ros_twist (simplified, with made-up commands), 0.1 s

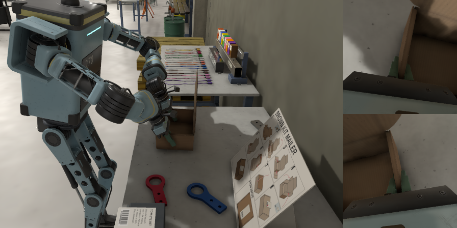R 453 -120 37, 51 2 -86, 0 -100 -2, 9. L 444 126 28, 49 1 -87, 1 -100 0, 9. Base. Camera 522 -1150 725, -7 88 -47, 100 8 1

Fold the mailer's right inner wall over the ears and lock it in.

right_twist: {linear: {x: 0.004, y: -0.002, z: 0.005}, angular: {x: -0.20, y: -0.04, z: 0.00}}
right_gripper: {position: 0.000}
left_twist: {linear: {x: 0.000, y: 0.000, z: 0.000}, angular: {x: 0.00, y: 0.00, z: 0.00}}
left_gripper: {position: 0.000}
cmd_vel: {linear: {x: 0.000, y: 0.000}, angular: {z: 0.00}}
